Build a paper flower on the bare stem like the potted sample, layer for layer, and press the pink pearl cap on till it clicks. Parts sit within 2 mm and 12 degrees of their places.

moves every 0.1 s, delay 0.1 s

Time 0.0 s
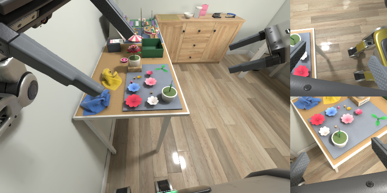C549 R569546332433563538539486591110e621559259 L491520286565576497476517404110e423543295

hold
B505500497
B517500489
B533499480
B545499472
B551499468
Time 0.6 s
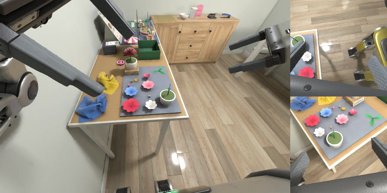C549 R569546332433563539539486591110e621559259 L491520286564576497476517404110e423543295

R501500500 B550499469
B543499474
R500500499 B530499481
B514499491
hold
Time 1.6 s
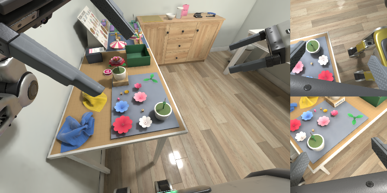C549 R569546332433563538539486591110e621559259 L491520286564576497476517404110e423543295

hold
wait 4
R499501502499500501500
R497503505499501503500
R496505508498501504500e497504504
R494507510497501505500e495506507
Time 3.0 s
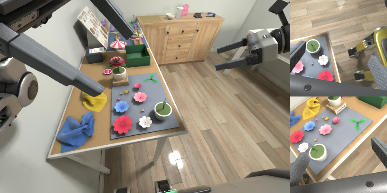C549 R562553342425556535543502590110e616564266 L491520286564576497476517404110e423543295

R478518523492503508500e488507517
R474519524492502507500e486507519
R470521524492502507500e485506521
R467523524491502506500e485504521
R464524523491502504500e483502523
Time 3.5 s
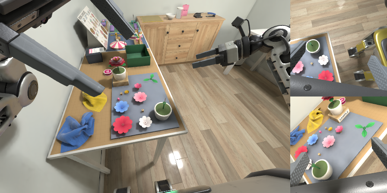C549 R550562354419550530545521587110e610567274 L491520286564576497476517404110e423543294

R461525522491501503500e482500524
R460526521492501501500e481498524
R460527520493502499500e481495524
R460526518494502497500e481493524
R463526516495501495500e480491524
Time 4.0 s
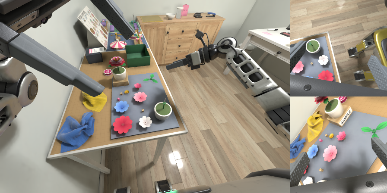C549 R526578367418552523546538580110e597565291 L491520286564576497476517404110e423543295

R466526516496501494500e480488523
R470525516497502492500e480486522
R475523515499503491500e482485520
R481520516501503490500e482485518
R486517516502503490500e483483517
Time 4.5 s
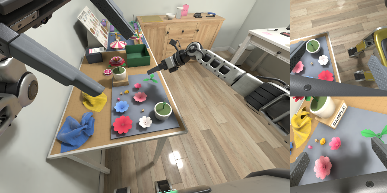C549 R509592376427564523554535577110e586558303 L491520286564576497476517404110e423543294

R490515517503503490500e484482515
R495512518504503490500e485481514
R498508518505502490500e485483512
R501505518505502490500e486484510
R504503518505503491500e488486508
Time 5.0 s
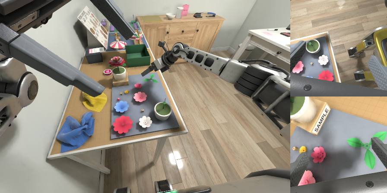C549 R505598385440574530562520576110e579550309 L491520286564576497476517404110e423543294

R505500517506503492500e491487506
R505498514505502494500e493488505
R505498512504502495500e494490504
R504498510503501496500e495493502
R502498507503501497500e497496501
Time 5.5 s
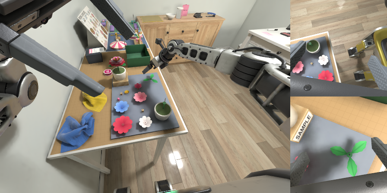C549 R508598394453579540567503574110e573542313 L491520286564576497476517404110e423543295

R502499503e499498501
Re500498501
hold
hold
R500506500500500500460
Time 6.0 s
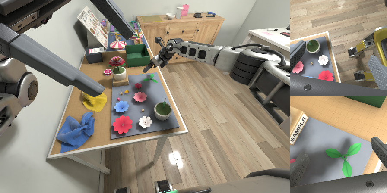C549 R509598395455579542568500573110e573542313 L491520286564576497476517404110e423543294

R501513500500500500460
R501519500500500500460
R501523501500500500460
R500525501500500500467
R500525500500501500500
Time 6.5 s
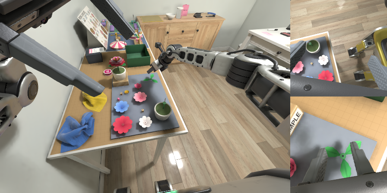C549 R509607395455579542568500573023e570547312 L491520286564576497476517404110e423543295

R500523500
R500521500
R500516500
R500510500
hold
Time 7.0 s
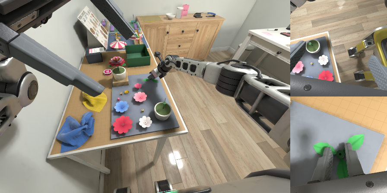C549 R509618395455579542568500573023e566553311 L491520286564576497476517404110e423543294

R500501500
hold
hold
R500500501500500500497
hold
R500499500500500500497
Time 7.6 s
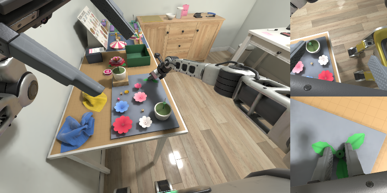C549 R509619396455579542569500573020e565553311 L491520286564576497476517404110e423543295

hold
R500500500500500500497
hold
hold
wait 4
R500490499500499500500
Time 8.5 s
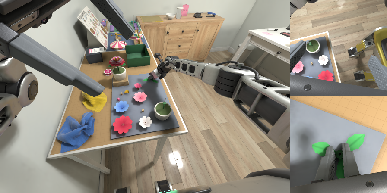C549 R509618395455579542569500573015e565553311 L491520286564576497476517404110e423543295

R500478496500497500500
R503467484500494500500
R505464470500491500500
R507466460500490500500
R507470454499489500500
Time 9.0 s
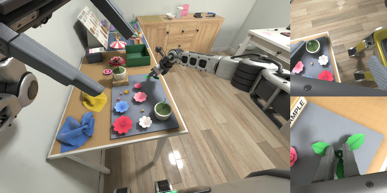C549 R510604386451579538561500580015e583544309 L491520286565576497476517404110e423543294

R507474450499489500500
R508476449500489500500
R508479448500489500500
R508481447499488500500
R509484446499488500500e527489478
